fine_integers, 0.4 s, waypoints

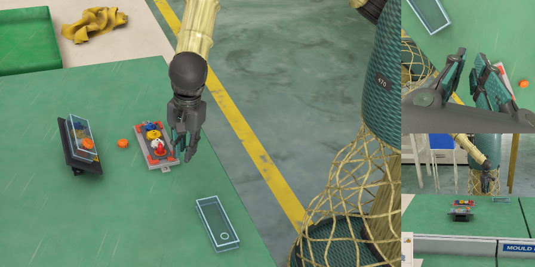R 745 -35 134, 0 -1 -100, 68 -74 1, 18. Base. Camera 1098 850 961, -32 -71 -63, -93 37 4
74480,-3506,13421,29182,11351,8,1751,0,0,0

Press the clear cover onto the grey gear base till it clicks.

73018,6023,13335,26048,17515,18,1753,3,1,1
